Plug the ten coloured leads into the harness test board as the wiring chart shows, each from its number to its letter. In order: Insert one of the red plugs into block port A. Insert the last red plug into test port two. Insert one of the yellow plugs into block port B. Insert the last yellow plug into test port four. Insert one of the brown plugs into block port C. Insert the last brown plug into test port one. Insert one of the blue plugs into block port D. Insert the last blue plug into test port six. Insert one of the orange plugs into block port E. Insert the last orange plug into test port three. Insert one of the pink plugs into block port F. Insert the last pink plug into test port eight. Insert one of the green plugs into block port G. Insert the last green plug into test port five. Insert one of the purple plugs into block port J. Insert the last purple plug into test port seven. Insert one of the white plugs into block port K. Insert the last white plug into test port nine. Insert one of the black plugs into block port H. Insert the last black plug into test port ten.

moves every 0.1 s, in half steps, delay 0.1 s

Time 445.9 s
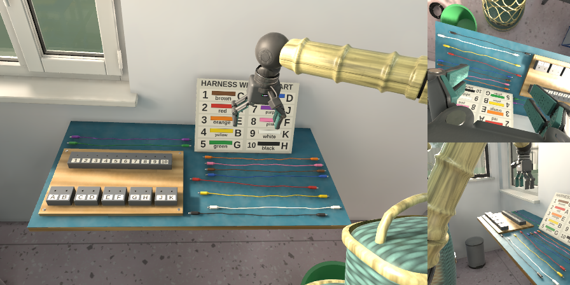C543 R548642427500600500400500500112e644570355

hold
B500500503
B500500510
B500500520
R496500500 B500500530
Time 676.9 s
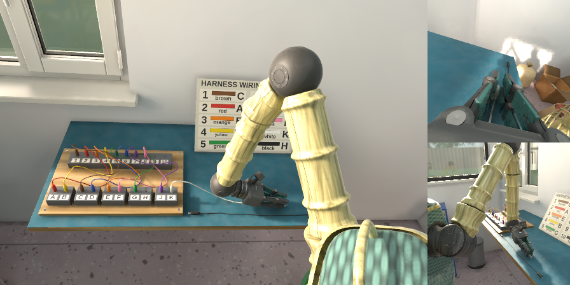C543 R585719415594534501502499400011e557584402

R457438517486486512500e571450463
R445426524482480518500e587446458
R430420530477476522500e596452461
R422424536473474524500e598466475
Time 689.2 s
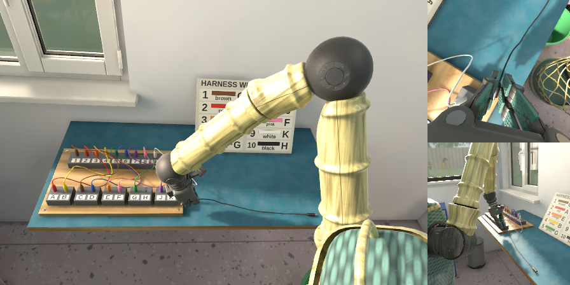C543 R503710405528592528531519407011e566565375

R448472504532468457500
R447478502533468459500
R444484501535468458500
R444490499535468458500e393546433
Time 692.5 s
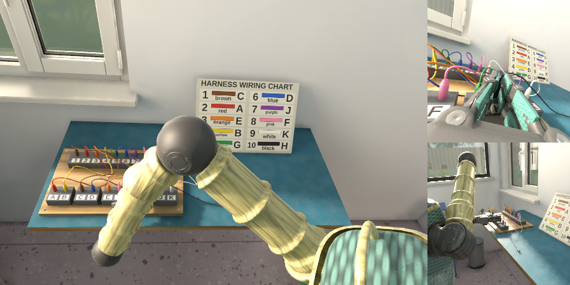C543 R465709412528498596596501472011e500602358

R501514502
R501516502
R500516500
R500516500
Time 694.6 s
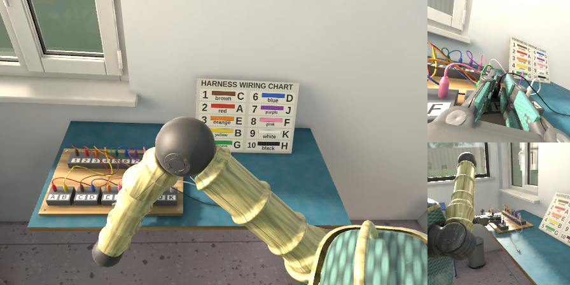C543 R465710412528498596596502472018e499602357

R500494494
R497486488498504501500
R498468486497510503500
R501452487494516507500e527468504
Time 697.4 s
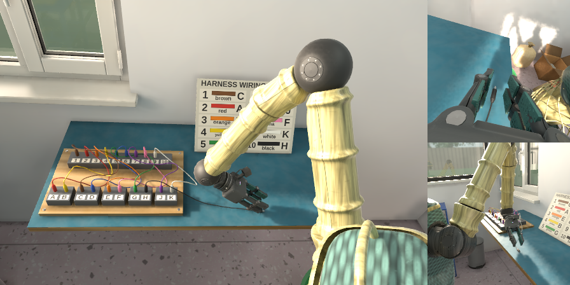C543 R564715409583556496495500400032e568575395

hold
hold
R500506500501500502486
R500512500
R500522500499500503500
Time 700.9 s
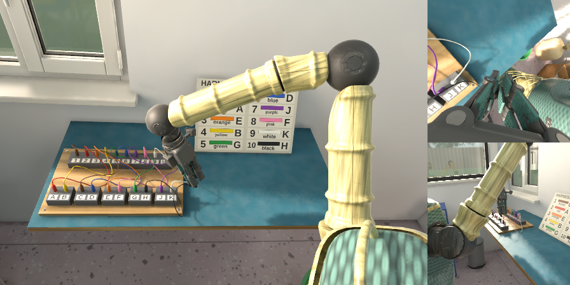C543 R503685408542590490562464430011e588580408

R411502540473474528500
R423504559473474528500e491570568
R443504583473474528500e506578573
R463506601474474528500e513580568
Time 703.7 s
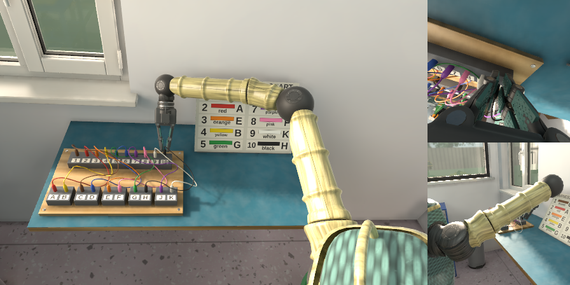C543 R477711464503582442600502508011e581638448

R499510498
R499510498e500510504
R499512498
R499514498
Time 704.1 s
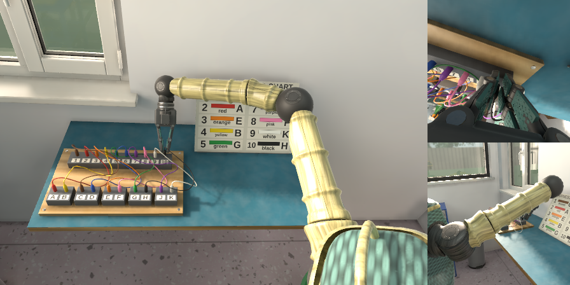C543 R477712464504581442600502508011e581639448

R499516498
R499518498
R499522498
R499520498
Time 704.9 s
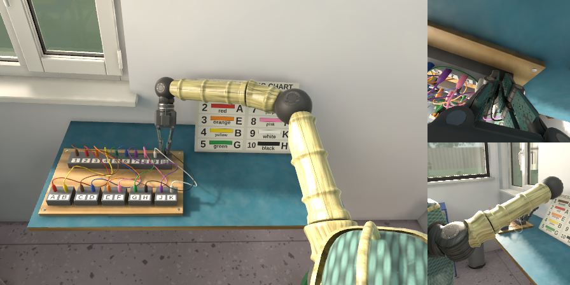C543 R477714464503580441600502509011e580640448

R499500498
hold
hold
hold
R499500498502502499500
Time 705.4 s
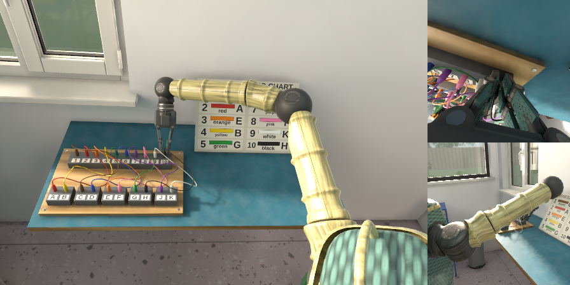C543 R476714465504581441600502509011e581640448

hold
R501498497
R499496498
hold
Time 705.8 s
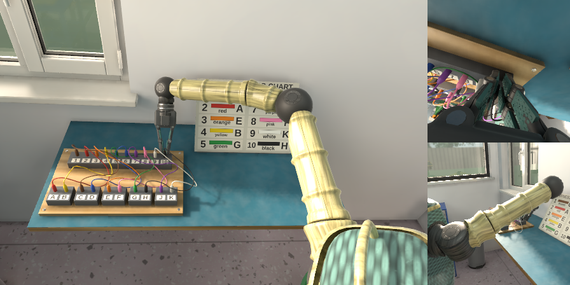C543 R476714465503581442600501508011e581639448

hold
R499496498500500500510
R499496498500500500507
hold
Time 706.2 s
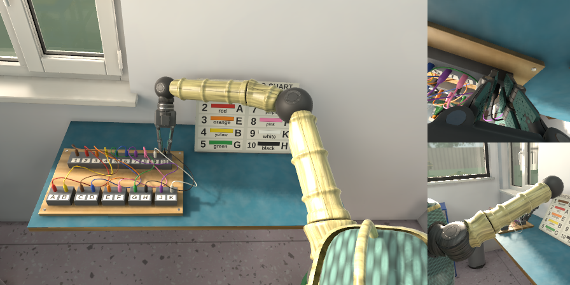C543 R476713464503582442600501508020e581639448

hold
R500498500
R501492502
R501486502
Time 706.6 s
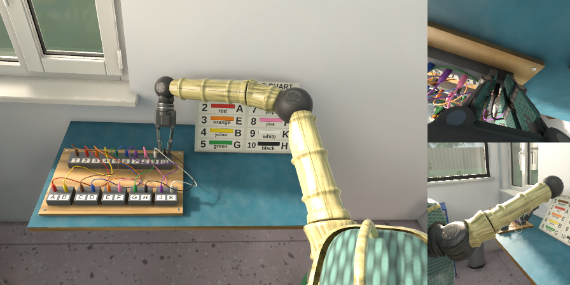C543 R476713465504581442600501508018e581639448

R500474504
R499460507
R499444507
R500430506500500500540
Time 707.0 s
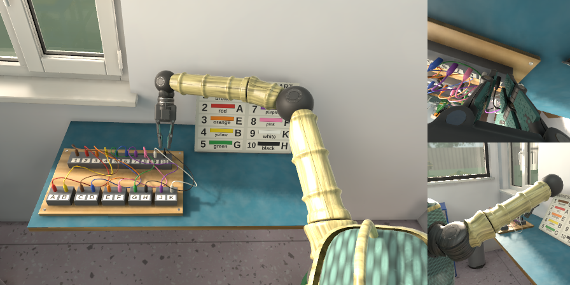C543 R476706466503581442600501508018e581637447

R500418506500500500540
R500414504500500500540
R499416503500500500540
R498420501500498500526
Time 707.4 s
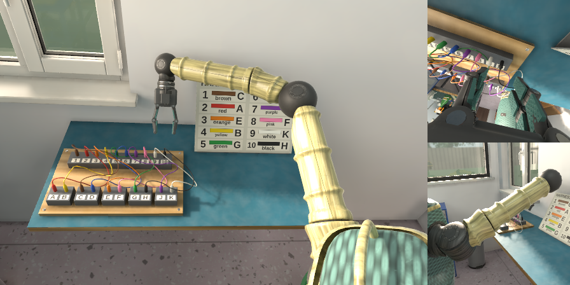C543 R476689468503582442600502507065e581631445

R500432500
R500448500
R500464500
R500476500
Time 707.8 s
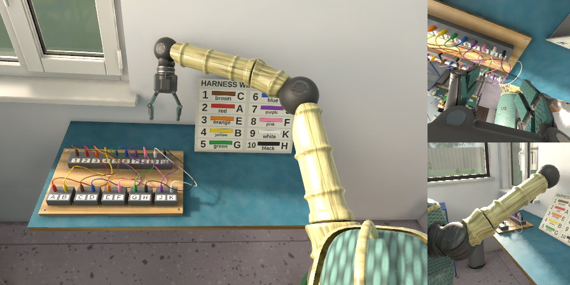C543 R476675468503582442600502508080e580626443

R499488498
hold
hold
hold
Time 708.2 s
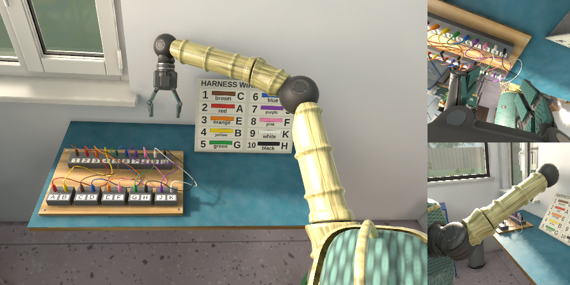C543 R476673468503581442600502508080e579625442

hold
hold
hold
hold
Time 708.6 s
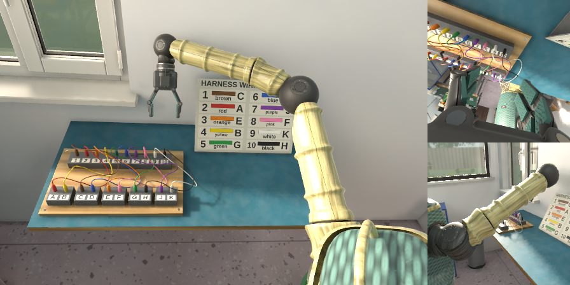C543 R476673468503581442600502508080e579625442

hold
hold
hold
hold
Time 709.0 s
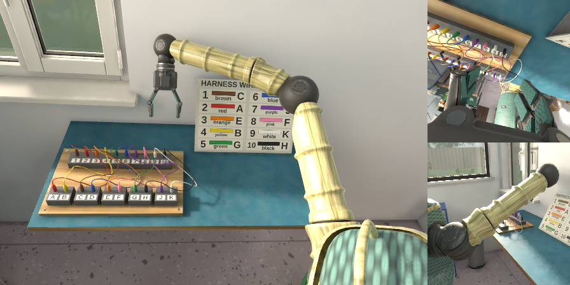C543 R476673468503581442600502508080e579625442

done
